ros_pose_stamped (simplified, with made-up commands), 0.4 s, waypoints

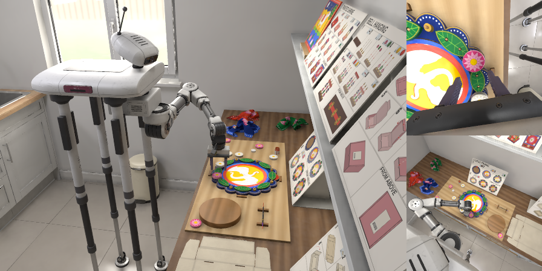R 539 58 71, 0 0 -100, -100 -9 0, 59. Base. Camera 774 -1497 1005, -18 89 -43, 98 19 -2
pose: {position: {x: 0.5387, y: 0.0578, z: 0.0705}, orientation: {x: 0.738, y: -0.675, z: 0.001, w: 0.002}}
gripper: {position: 0.0594}
base: {forward: 0.0000, left: 0.0000, turn_left: 0.000}

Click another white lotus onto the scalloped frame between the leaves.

pose: {position: {x: 0.5505, y: 0.2101, z: 0.0721}, orientation: {x: 0.849, y: -0.529, z: 0.001, w: 0.000}}
gripper: {position: 0.0624}
base: {forward: 0.0000, left: 0.0002, turn_left: 0.000}
